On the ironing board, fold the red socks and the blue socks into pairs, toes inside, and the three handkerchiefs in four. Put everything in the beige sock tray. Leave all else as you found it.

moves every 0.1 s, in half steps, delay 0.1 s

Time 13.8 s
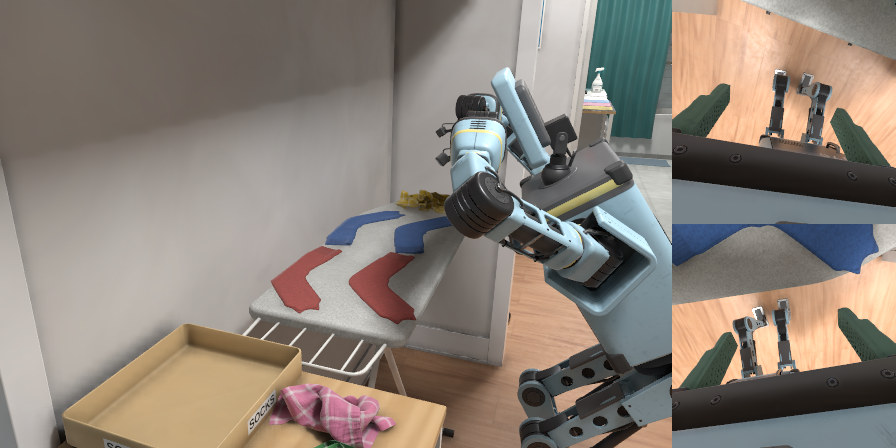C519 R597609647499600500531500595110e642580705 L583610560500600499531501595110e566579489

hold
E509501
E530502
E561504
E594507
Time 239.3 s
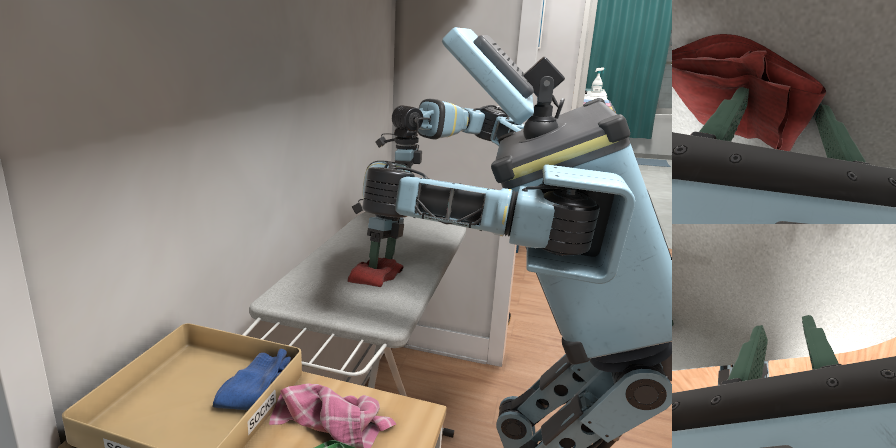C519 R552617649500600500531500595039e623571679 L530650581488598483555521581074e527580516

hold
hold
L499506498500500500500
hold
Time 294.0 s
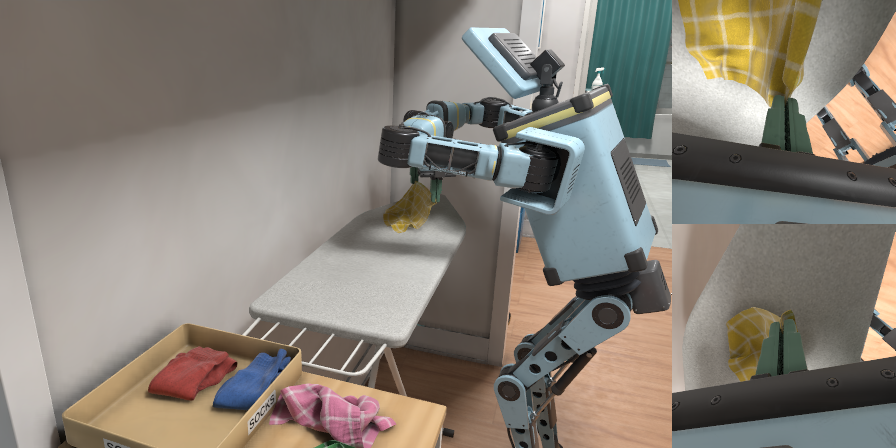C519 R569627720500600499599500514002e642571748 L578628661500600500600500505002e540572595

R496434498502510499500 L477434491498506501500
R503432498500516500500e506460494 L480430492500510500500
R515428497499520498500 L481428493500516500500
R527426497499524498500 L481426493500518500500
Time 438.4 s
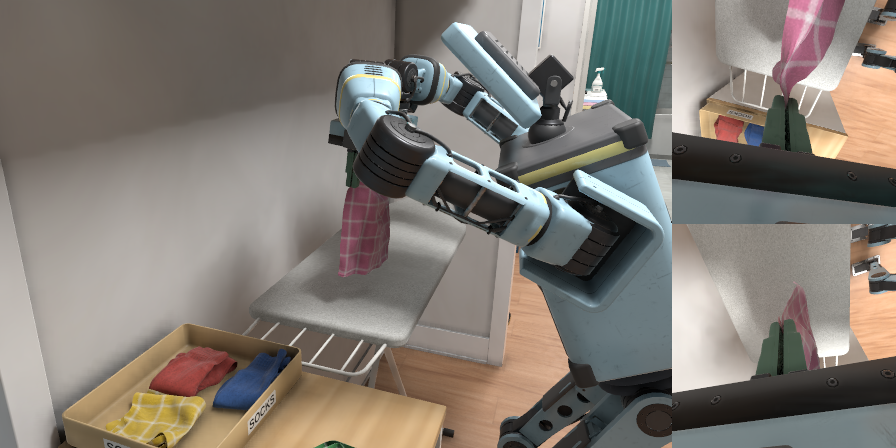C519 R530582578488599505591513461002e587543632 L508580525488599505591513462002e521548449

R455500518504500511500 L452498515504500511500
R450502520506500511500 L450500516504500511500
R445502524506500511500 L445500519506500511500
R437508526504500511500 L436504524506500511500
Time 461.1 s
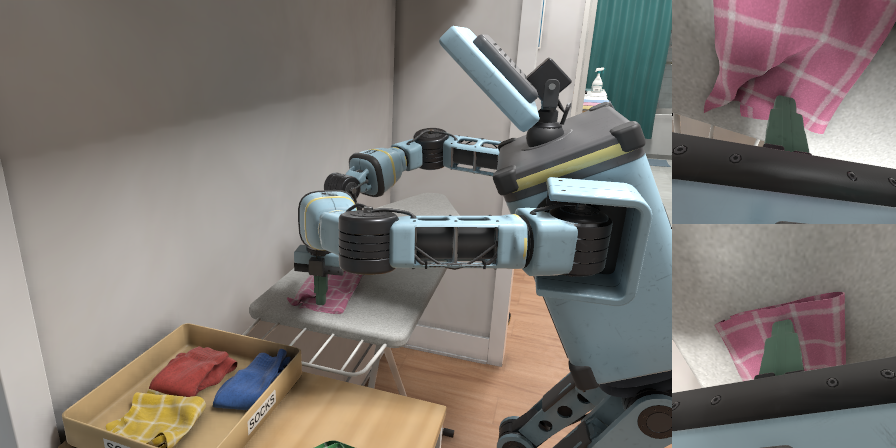C519 R504650582500600500597500474000e567580625 L492651531500600500597500477000e513584457

R500504500 L500504500
hold
R500502500 L500504500
R500504500
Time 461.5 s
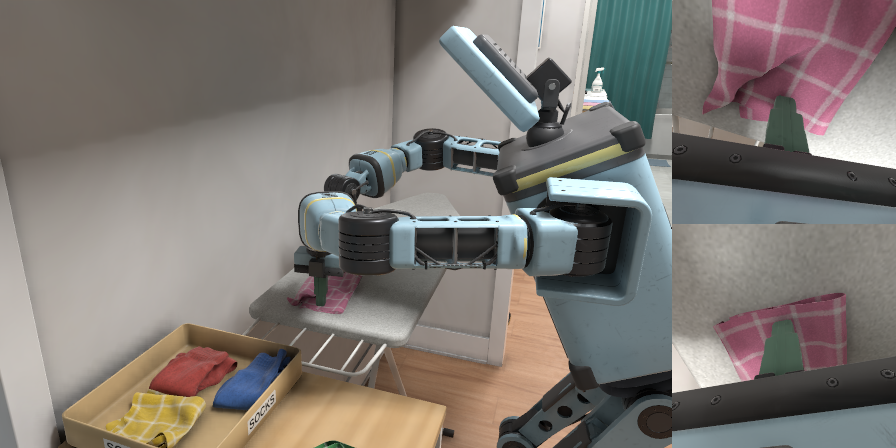C519 R504651582500600500597500474000e567580625 L492652531500600500597500477000e513584457

R504504499 L506504498
R510504497 L511504496
R512504498 L513504494
R512504498 L515504493
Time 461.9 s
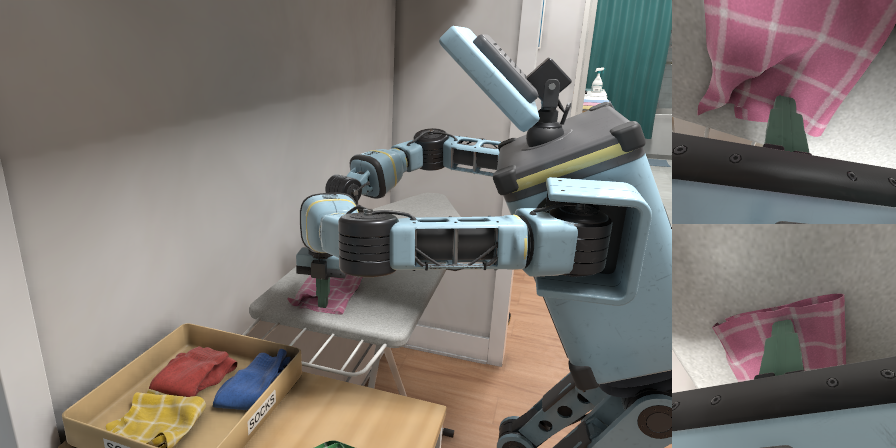C519 R505651582500600500597500474000e567580625 L493652530500600500597500477000e513585457

R512504498 L515504493
R511504496 L515504495
R511502496 L515504495
R514504498 L515504495
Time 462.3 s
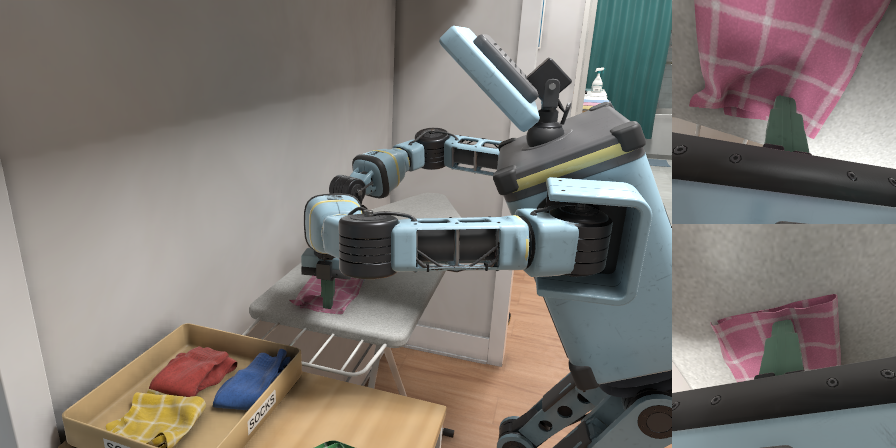C519 R507651581500600500597500474000e568580626 L496652529499600500597501477000e513585455

R512504498 L515504493
R512502498 L515504493
R512502498 L513504494
R512504498 L515504495
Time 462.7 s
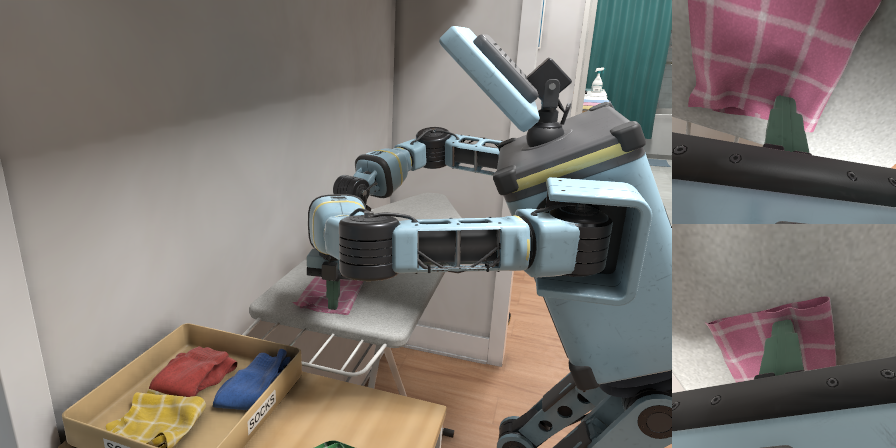C519 R510651581500600500597500474000e569579628 L499652528499600500597501477000e513585453

R511504496 L515504495
R511504496 L513502496
L509502495
hold
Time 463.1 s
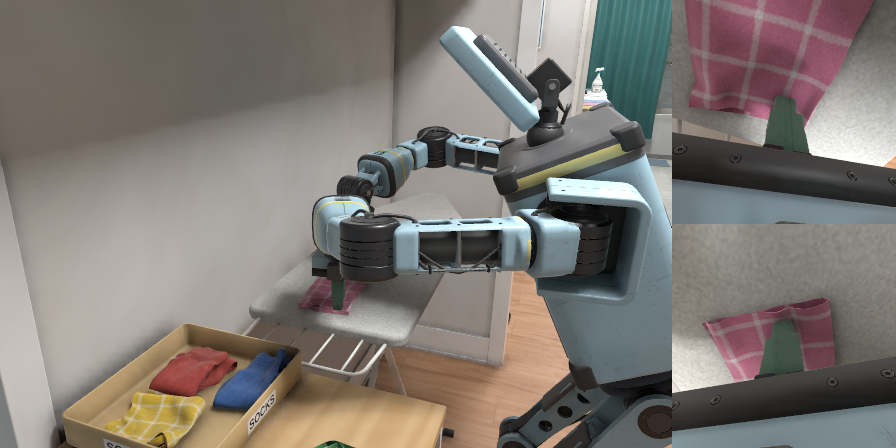C519 R512651580500600500597500474000e570579629 L502652527499600500597501477000e513585452

hold
hold
R503492501499498498510 L500490500499498498500
R503480501499494498508 L500478500499496498510
R501472502500492500500 L500470500500494500507
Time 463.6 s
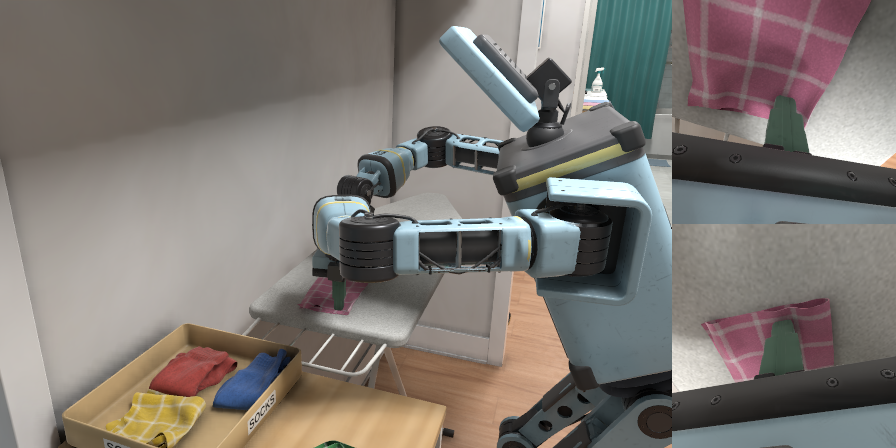C519 R512651580500600500597500475000e570579629 L502652527500600500597500478000e513585451

R501472502500492500504 L499468498500494500500
R501476502500492500500 L499470496500494500503
R501484502500490500503 L498476494500492500505
R501490502500486500500 L498478492500490500500
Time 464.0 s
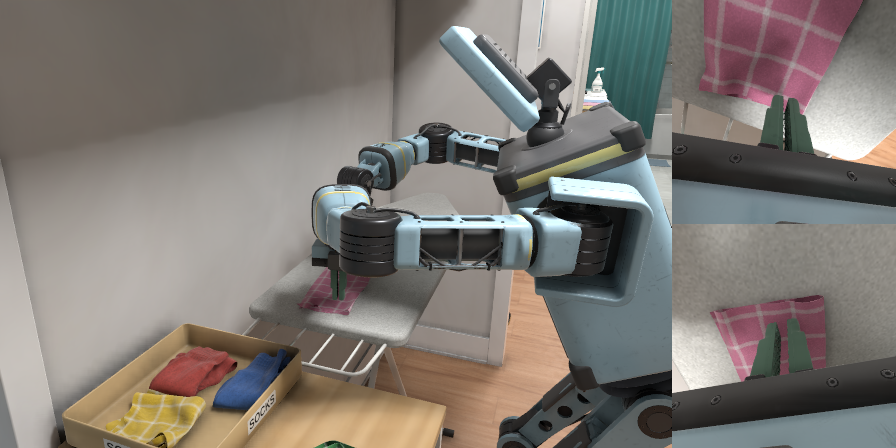C519 R512645581500600500598500481010e571576630 L502645526500600500598500482004e513582450

R498492501500482500505 L497478490499486498504
R498494501500480500500 L496478487499484498500
R497494503498480501506 L496478480500482500504
R497494503498476501500 L496478474500478500500
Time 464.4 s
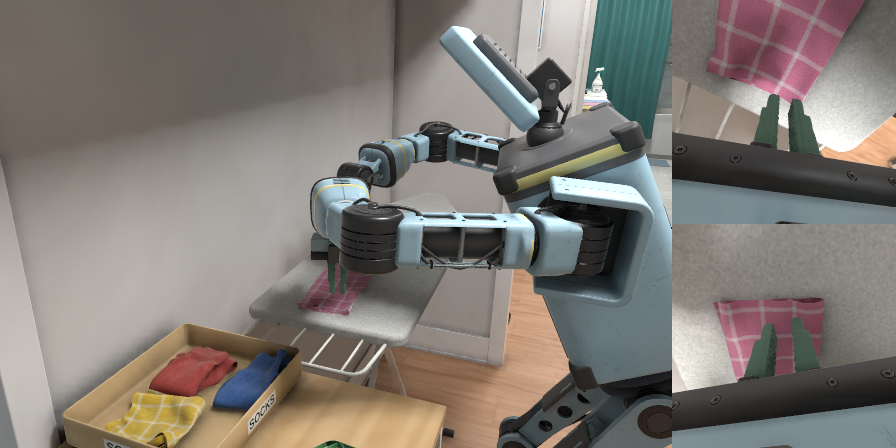C519 R512643581500600500600500494018e571576630 L501640524501600500600499492012e514579448

R497496503500474500508 L494478468500478500504e505482471
R495496504501472502500 L492478463500476500500
R495494504501470502507 L490480457500474500505
R495496504500468500500 L491480451500474500500
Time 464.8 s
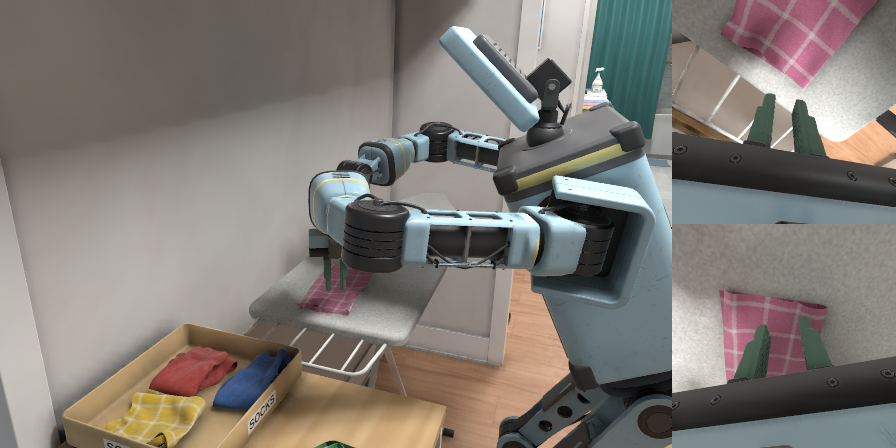C519 R511642582500600500599500513032e571576630 L500635517500600500600500510020e515576442

R493498504498468501508 L489482447500472500505
R492500502498466501500 L489484445499470498500
R493500504499464503500 L489482445499468498503
R495500504501464502500e500496500 L491482444500468500500e519488454
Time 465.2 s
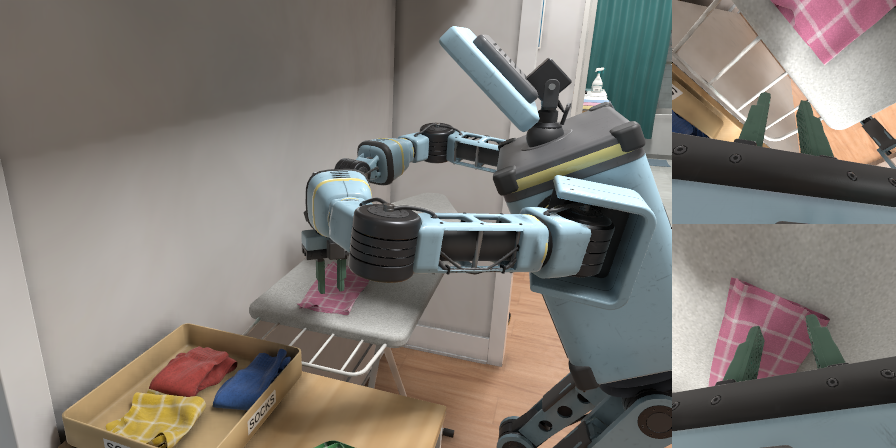C519 R510641582499600499594501535047e571577630 L498631507500600500596500528030e518575431

R497500503500464500500 L490482442500468500503e521486453
R494500502498464501500 L489482440500466500500
R494502502498466501500 L489484438500466500500
R494504502499466503500 L489486438500468500500
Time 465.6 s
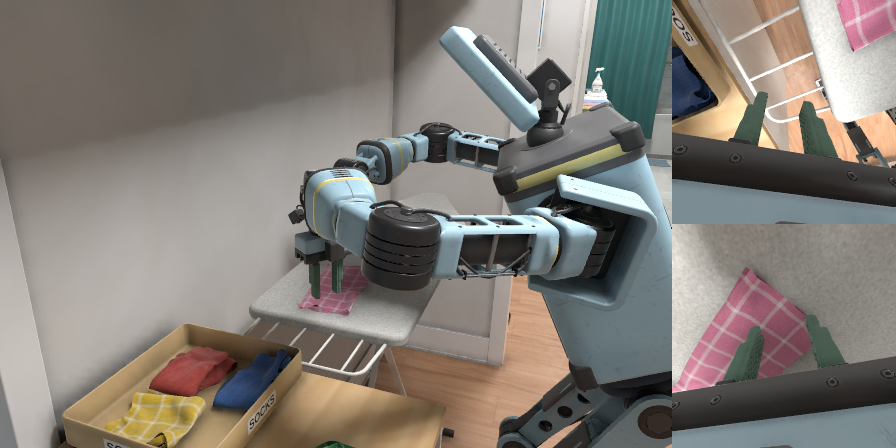C519 R509641583499600498578502562047e571576630 L495627493500600500584499554036e522573421

R494502502499466503500 L488486441498470501505
R496504501500468500500 L491488444497470499500
R496506501500470500500 L492490448500470500500
R498504501498472501500 L491492452500474500500
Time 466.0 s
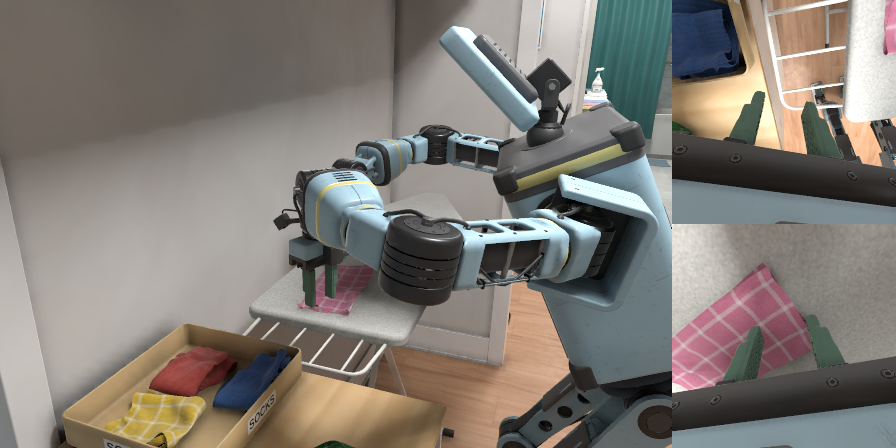C519 R508642584499600497560503580047e571578630 L493624480501600500569500573041e527573411

R498504501498474501500 L493494458500476500503
R498506501500476500500 L495496464500478500500
R498506501500478500500 L495498470500480500500e514496483
R498506501501482502500 L496500474500480500500
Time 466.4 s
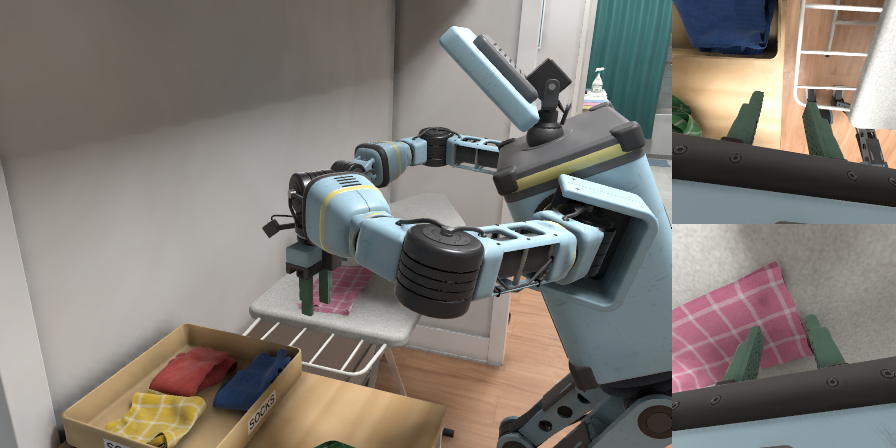C519 R507643584499600497544503590047e570579630 L491622471500600500555500584044e532574405

R501508502499486503500 L498500480500482500503
R503512501498490501500 L499500484500486500500
R500516500500492500500 L500500485500486500500
R499518498500492500500 L498500488500488500500
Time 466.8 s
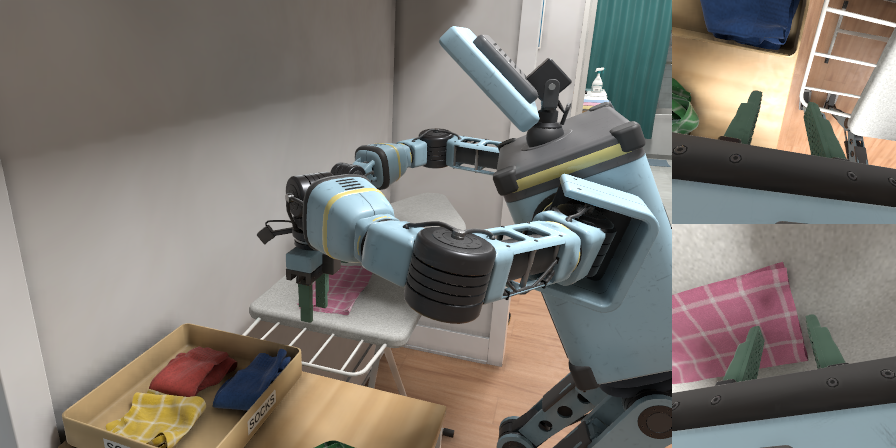C519 R507645584499600496531504595047e571580630 L491622465500600500541500591047e534574402

R500518500500494500500 L498500488499490498500
R500516500500494500500 L499500490499490498500
R500514500500494500500 L499500492500490500500
R500508500 L500500494
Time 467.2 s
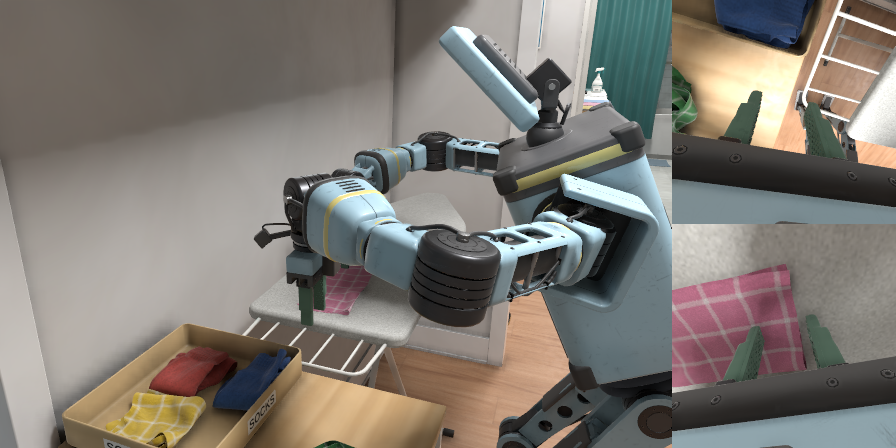C519 R507648584499600496527504596047e570583630 L490622463501600500534500594047e535574401

hold
hold
hold
R500502500
R500504500
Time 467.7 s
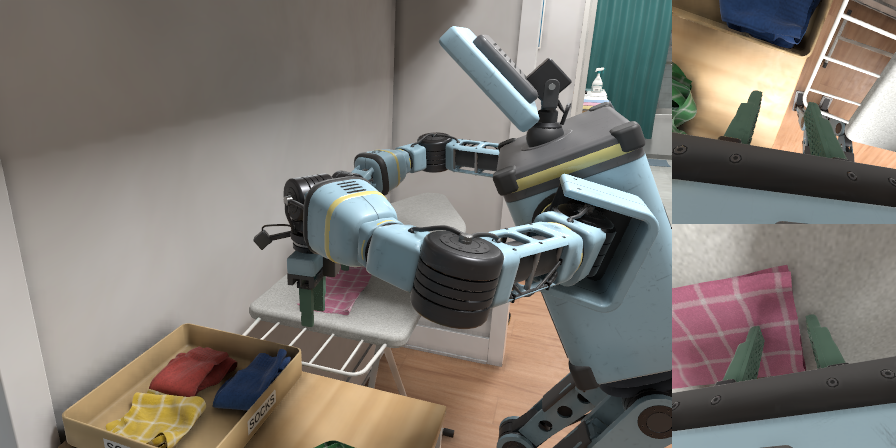C519 R507650584500600496525504597047e570583630 L490622462501600500531500595047e536574400

R500506500
R500506500
R500506500
R500506500
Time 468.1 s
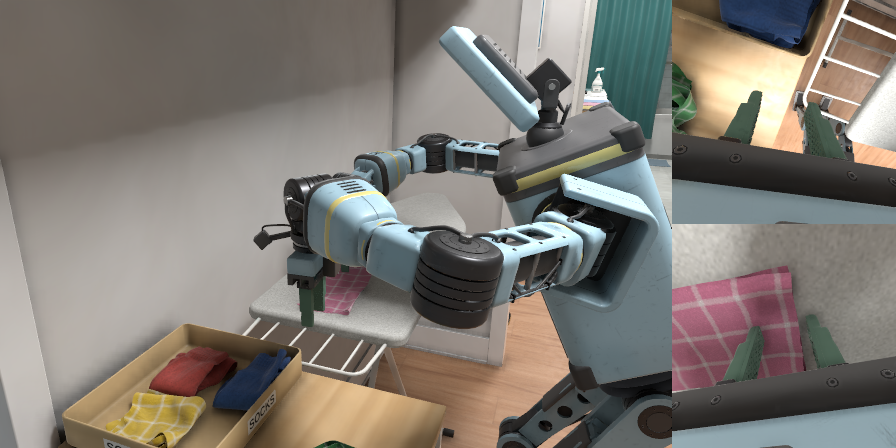C519 R507651584500600496525504597047e570584630 L490622462501600500531500595047e536574400

R500506500
R500506500
R500508500
hold
R500506500
hold
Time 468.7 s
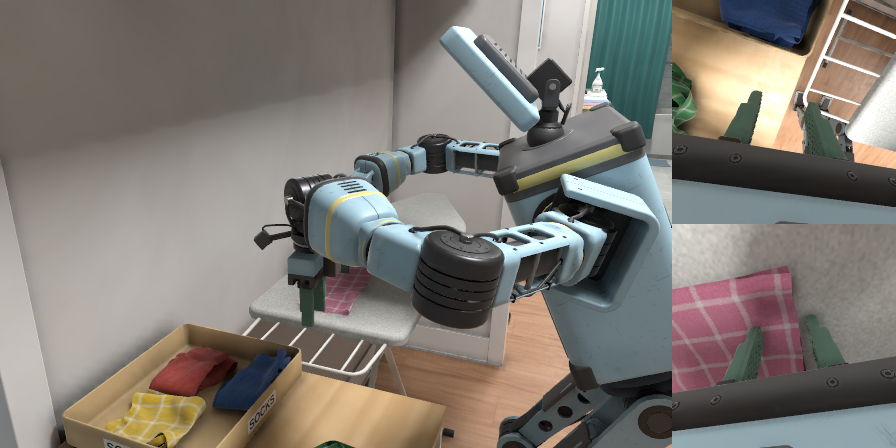C519 R507651584499600497525503597047e570584629 L491622462501600500531500595047e536574400

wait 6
R499506498499500498494
R499508496
R499506490498500501494
R498506488
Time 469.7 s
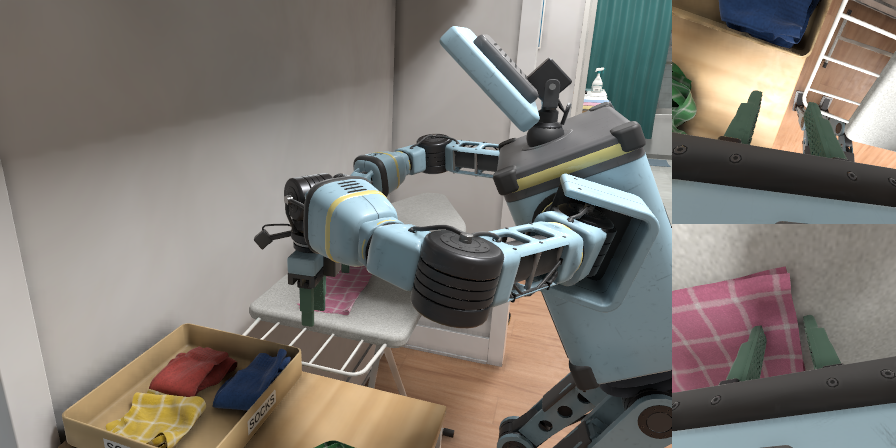C519 R507652584500600498525502597036e570584629 L491622462501600500531500595047e536574400

R499506490496498501494
R499506490
R499504492497500499493
R499506490
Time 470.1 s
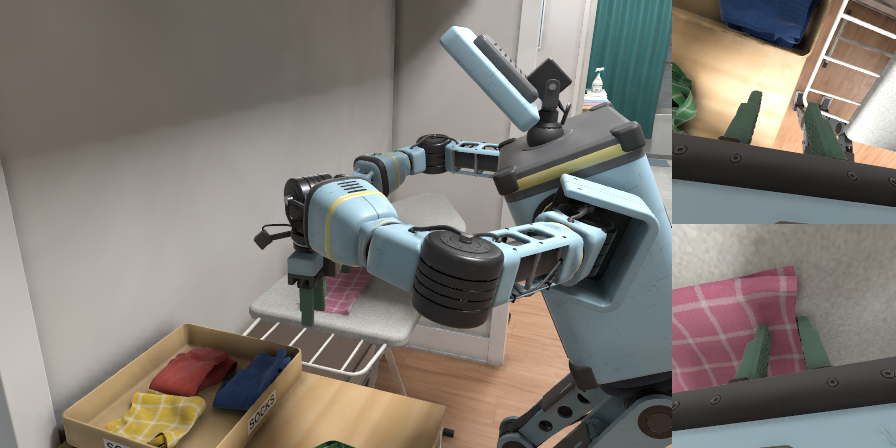C519 R507652582499600497524503597025e569584629 L491622462501600500531500595047e536574400

R498506492497500499494
R498506492
R498506494498500501495
R499506492
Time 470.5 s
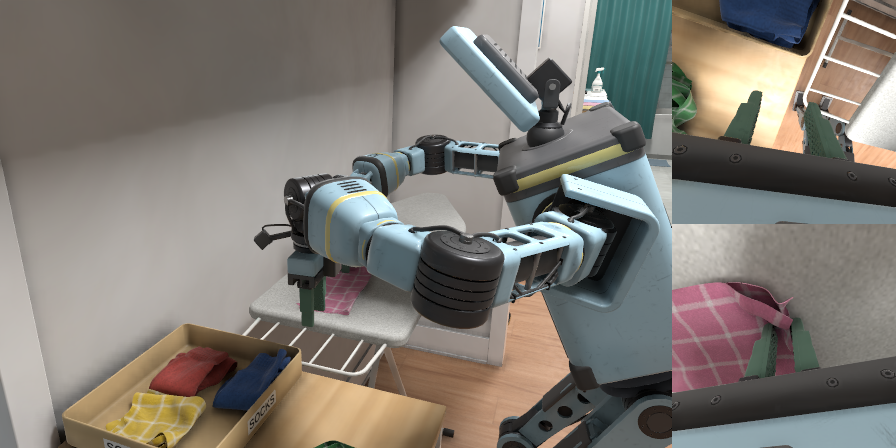C519 R506652581500600496524504597013e569584628 L491622462501600500531500595047e536574400

R500506494498500501496
R499506492496500499500
R498506492
R498506492
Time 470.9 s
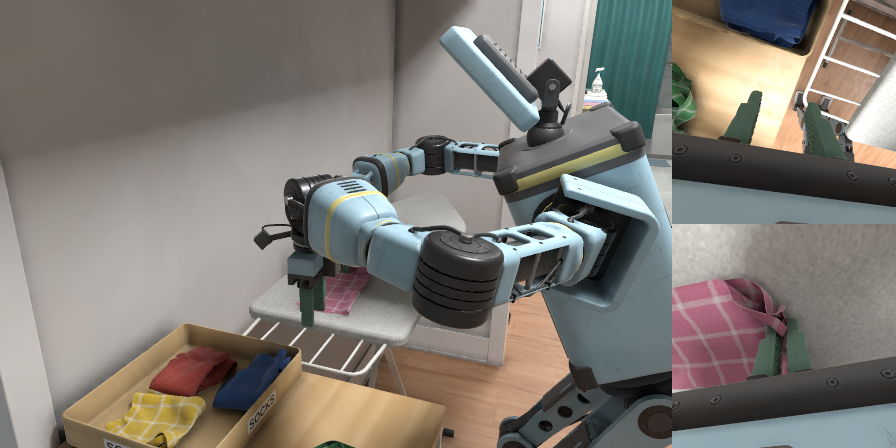C519 R506652580499600494525506597008e569585628 L491622462501600500531500595047e536574400

R498506494500500500500
hold
hold
R501508497
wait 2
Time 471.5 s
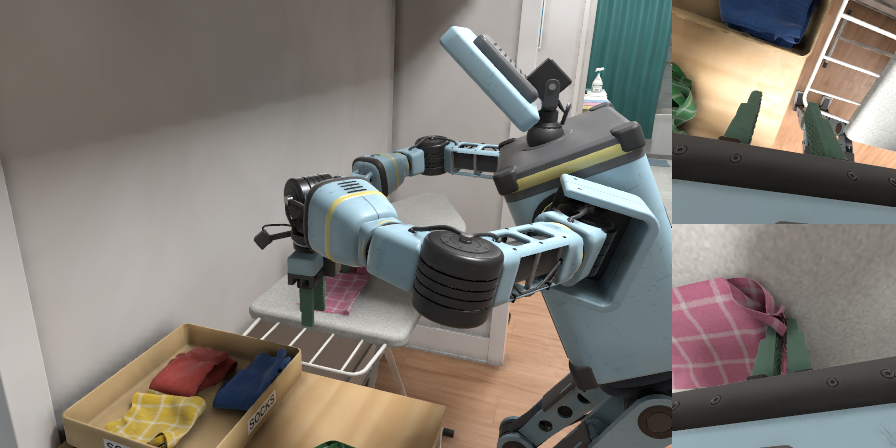C519 R506652579499600494525506597008e568585627 L491622462501600500531500595047e536574400

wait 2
Re500524500
R499508498e503542501
Re504550501
R500508500e506550498
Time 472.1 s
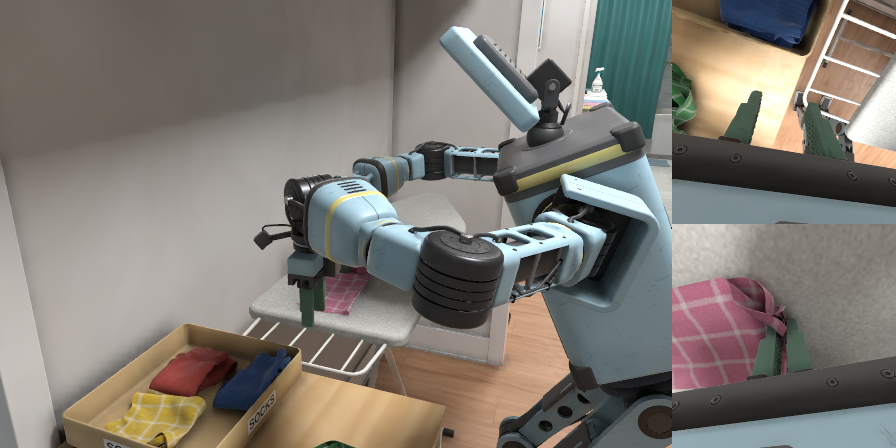C519 R506652579499600494524506597008e569589628 L491622462501600500531500595047e536575400

Re505550496
R500508500e505550494
Re506550492
R501508502e505548488
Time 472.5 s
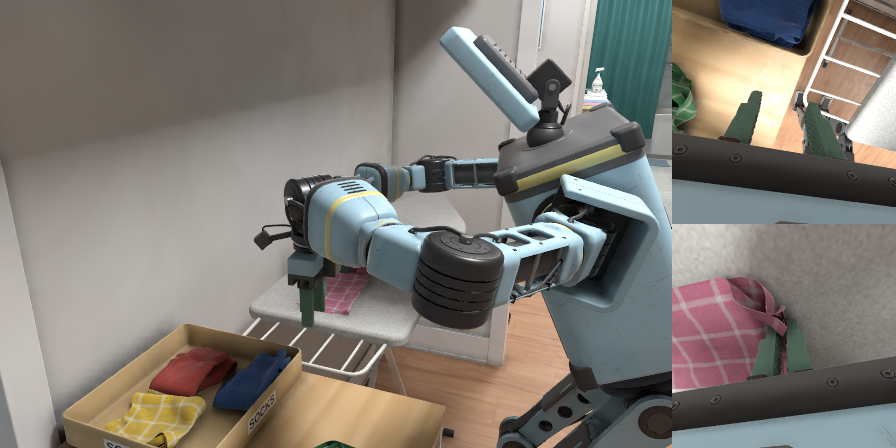C519 R506652579499600494524506597008e570599627 L491622462501600500531500595047e536575400

R500502500e501528491
R499496496e496504495
R498490492502500499495e494490495
R496482489
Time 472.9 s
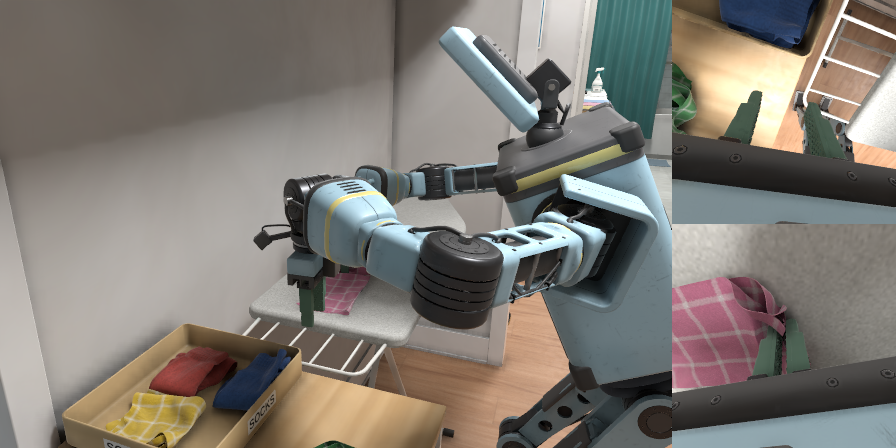C519 R506651578499600494524506597007e570605625 L490622462501600500531500595047e536575400

R496480487
R495478485
R495474483
R493472477502502499500
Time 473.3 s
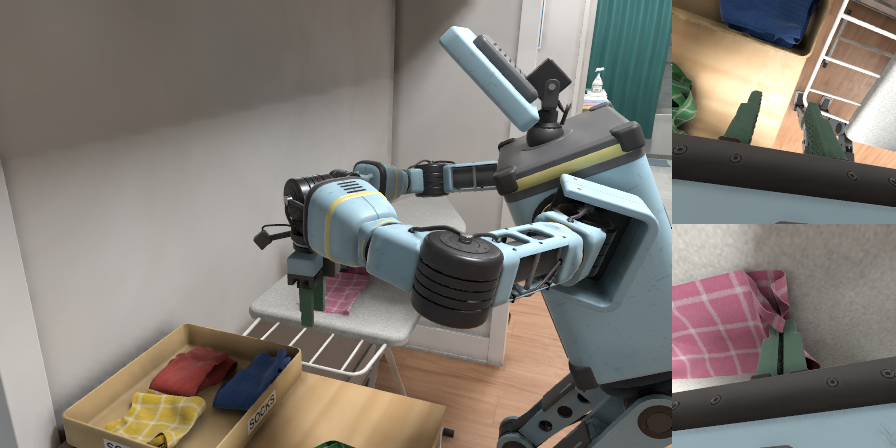C519 R505646575499600495524505597002e568602623 L490622462501600500531500595047e536574400

R492468473504502499500
R490466468506500498500
R488468462508500498500
R486470456508500499500
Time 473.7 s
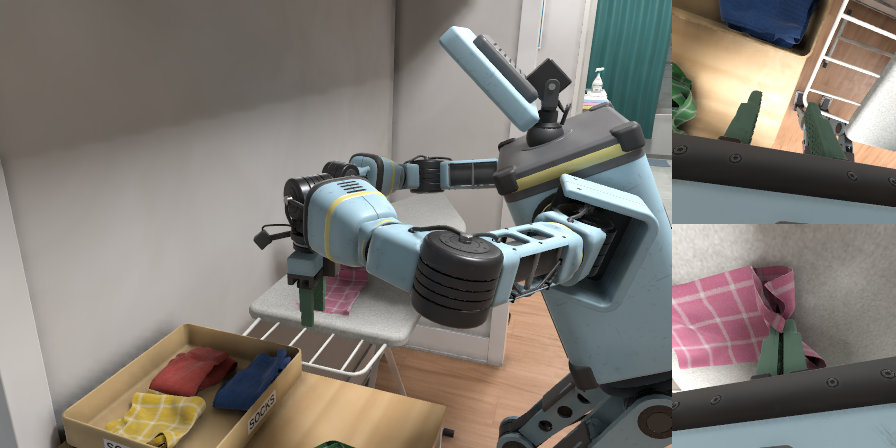C519 R503640570500600497525503597002e564598618 L490622462501600500531500595047e536574400

R484476450508500499500
R484482444508502498500e471466442
R484492442510502497500e471462436
R482502443510500497500e476478430
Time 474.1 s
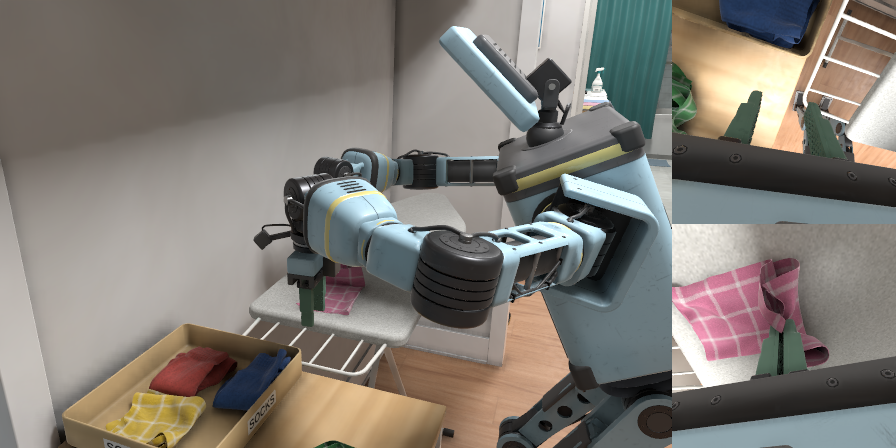C519 R499634557502600505526495596002e557592607 L490622462501600500531500595047e536574400

R482510443508500498500
R483514447508502499500
R487520452508502499500
R489526457506500498500
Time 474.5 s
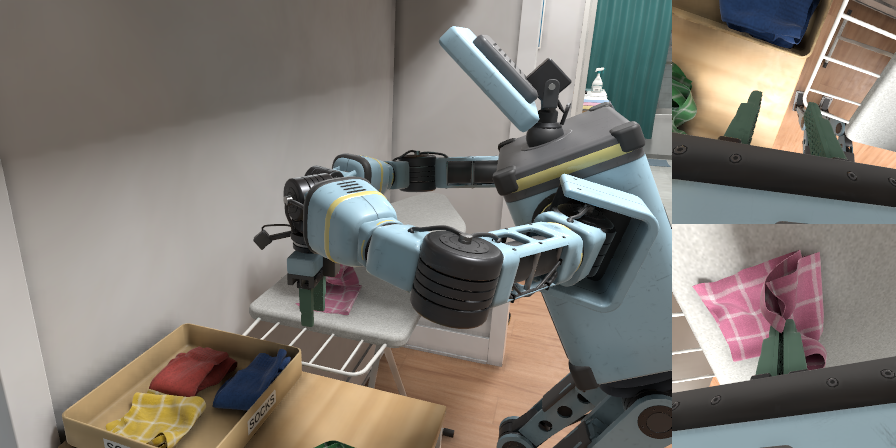C519 R496636545504599511527488596002e553588591 L490622462501600500531500595047e536574400

R488528464504500499500
R491528471504500499500
R493528477504500499500
R494526481
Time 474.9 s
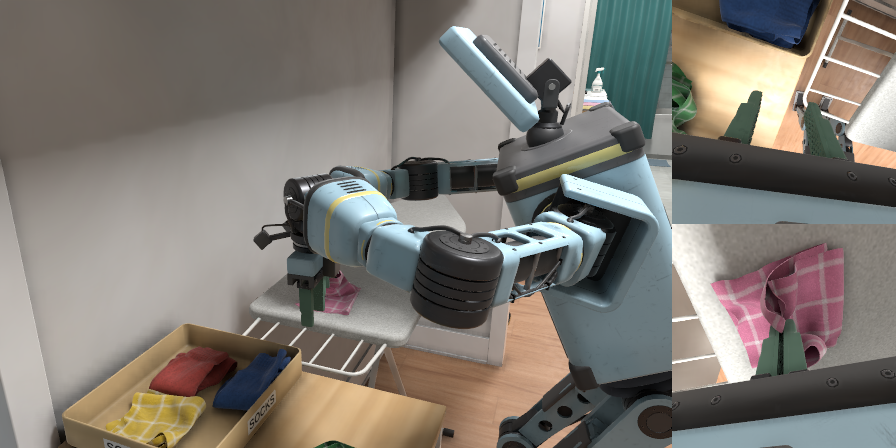C519 R493642538505599515527484595002e552590578 L490622462501600500531500595047e536574400

R497522484
R499520490502500499500
R498520492
R498518492
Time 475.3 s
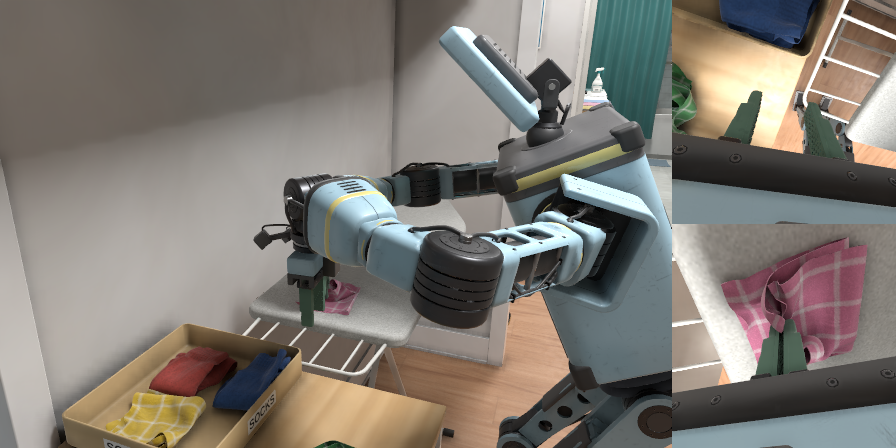C519 R492647535505599516527483595002e552592572 L490622462501600500531500595047e536574400

R498512494
hold
Re502508499
hold
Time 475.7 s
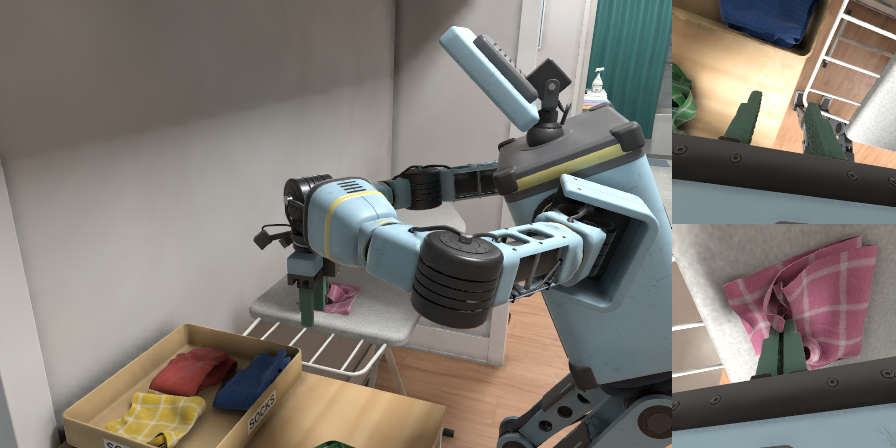C519 R492649534505599516527483595002e552593570 L490622462501600500531500595047e536574400

hold
hold
R499500496499500503510
R498500494497500503512
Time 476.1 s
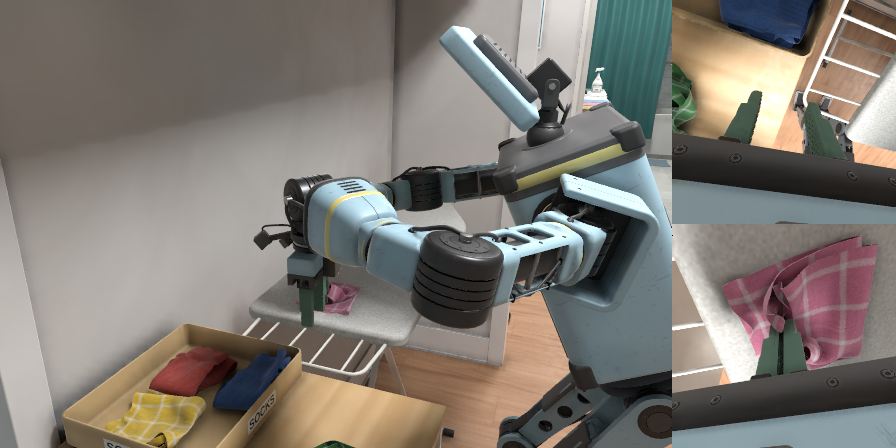C519 R492649534505599516527483595002e552594570 L490622462501600500531500595047e536574400

R498500494494502502500
R498498494494502502508
R498498494494500502500
R498500492494500502500
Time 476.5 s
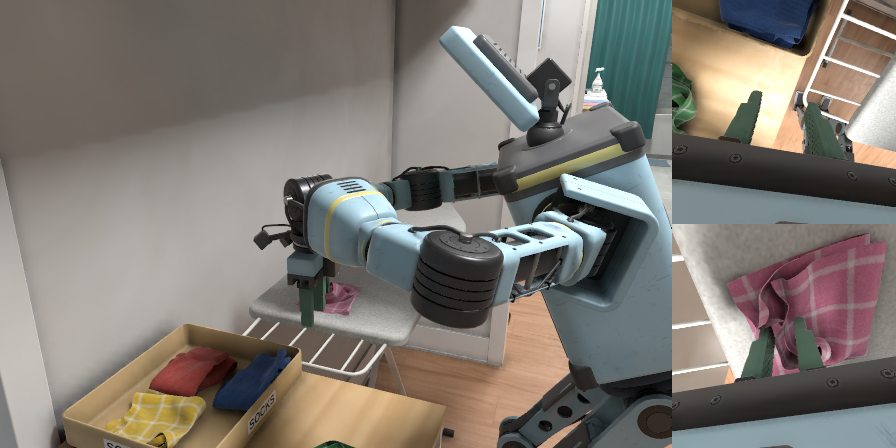C519 R492649532503599512528487595022e552594571 L490622462501600500531500595047e536574400

R497502490494500502500
R496504487492500502500
R496504487490500503500
R496502487490500503500
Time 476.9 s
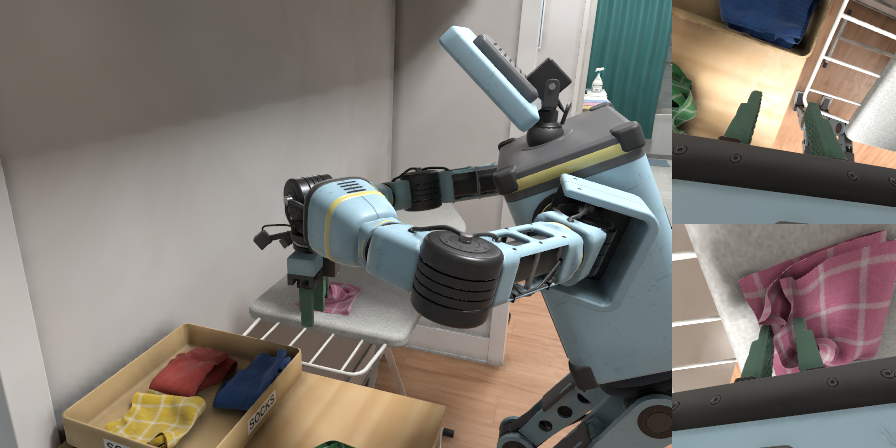C519 R491650530502600507528493596022e552595572 L490622462501600500531500595047e536574400

R496502487490500503500
R498504486492500502500
R497504490494500502500
R498500494496500501500
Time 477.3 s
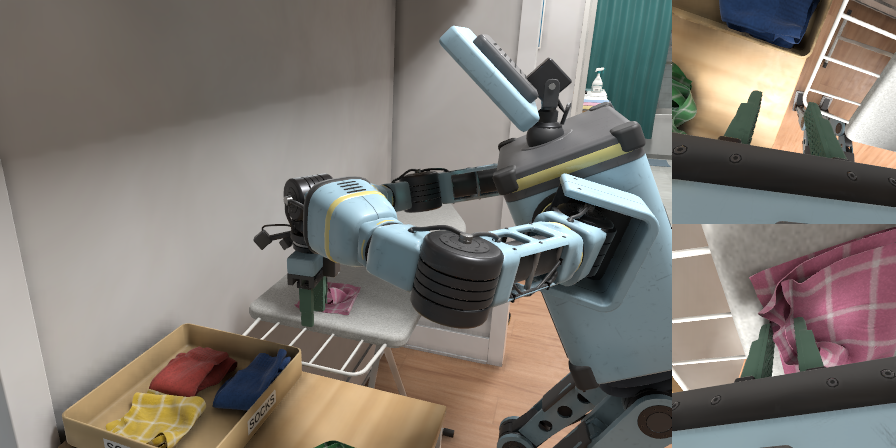C519 R490650527500600501528499596022e552596573 L490622462501600500531500595047e536574400

R499498496496500501500
R499500496496500501500
R499500496496500501500
R498500494496500501500
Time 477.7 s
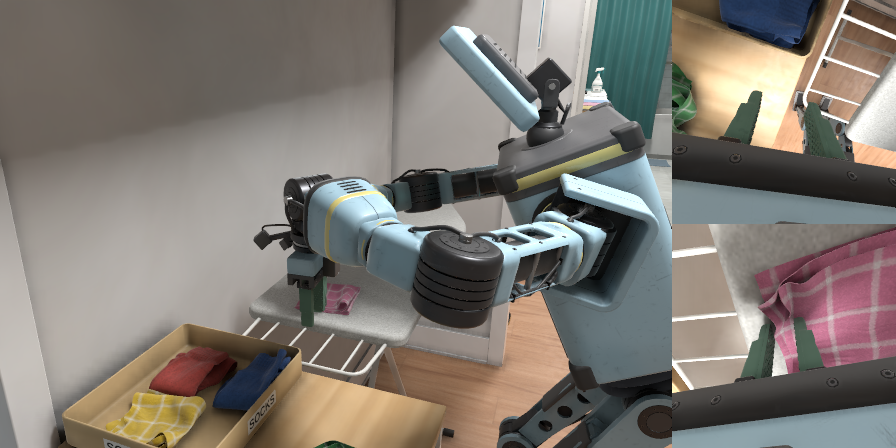C519 R490650526499600498528502596022e552596574 L490622462501600500531500595047e536574400

R498500494496500501500
R499500496496500501500
R499500496
R499496496498500501500
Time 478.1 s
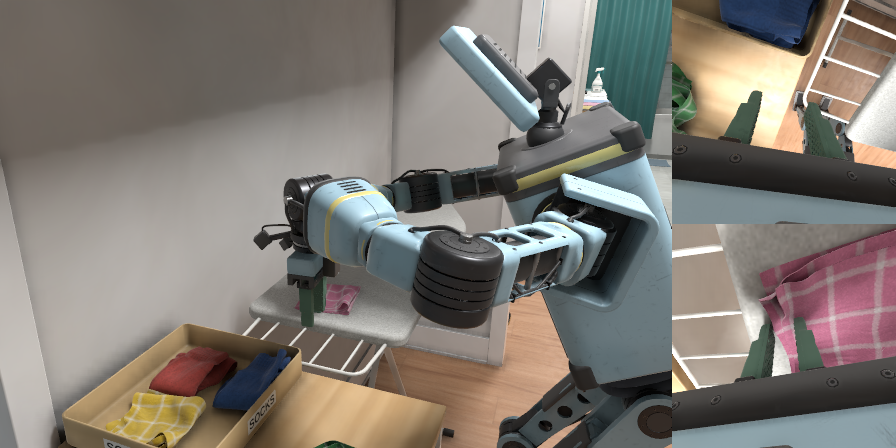C519 R490650525498600495528505596022e552597575 L490622462501600500531500595047e536574400

R499474496498500501500
R499450496
R499440496
R499444496
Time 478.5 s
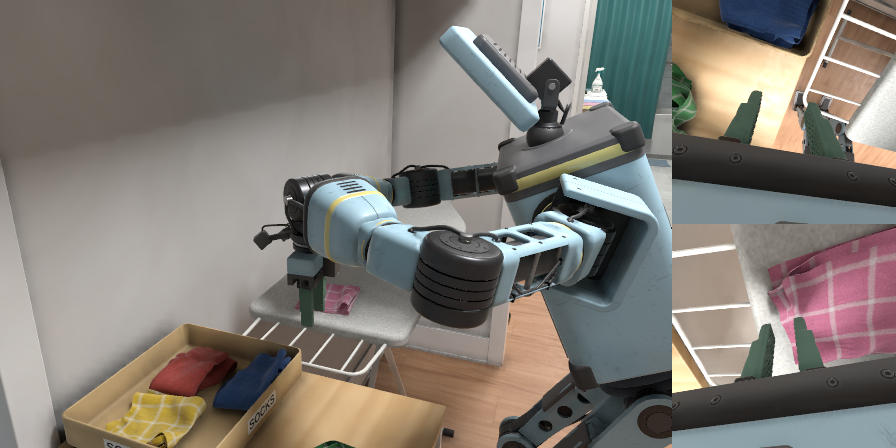C519 R489643524498600494528506596022e552594575 L490622462501600500531500595047e536574400

R499466498
hold
R500500500
R500500500
R503498501
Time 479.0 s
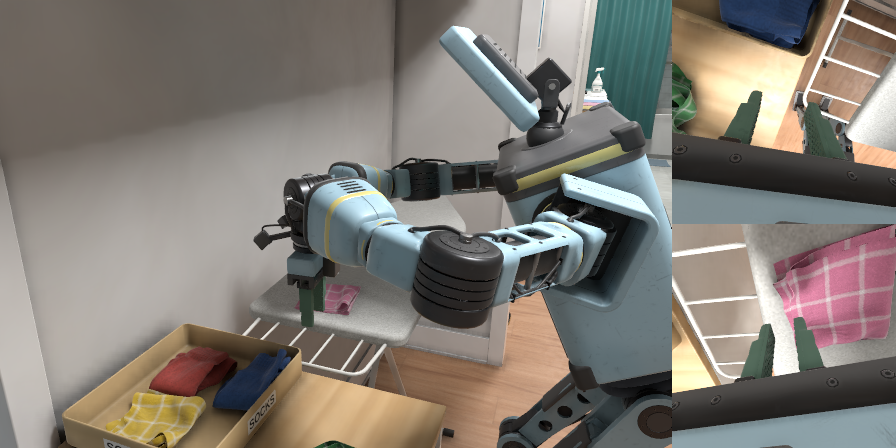C519 R489637524498600494528506596022e552590574 L490622462501600500531500595047e536574400

R507496508500502500500
R510492520500504500500 L501500502
R513488527500506500500
R515486527500508500500 L501500504498500501497
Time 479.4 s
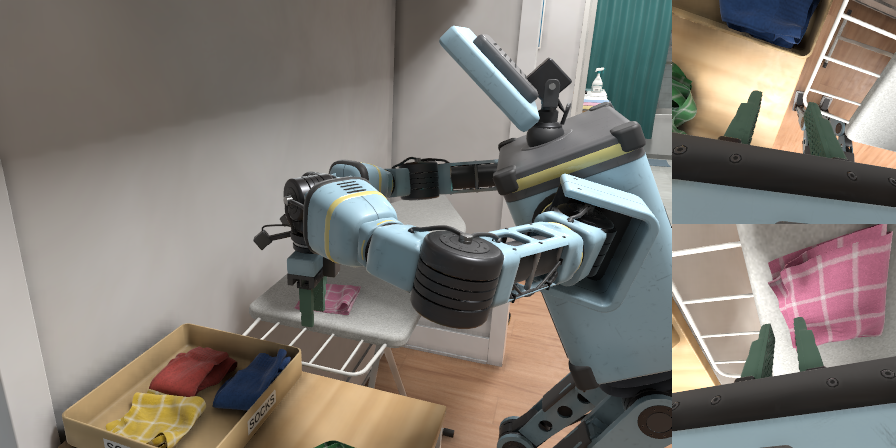C519 R491636526497600494529506595022e552590578 L490622462501600500531500595047e536574400

R517486528501508497500 L499500504
R521486533501510497500 L500500506
R523484539502510499500 L501500508
R526482542502512499503 L502500512
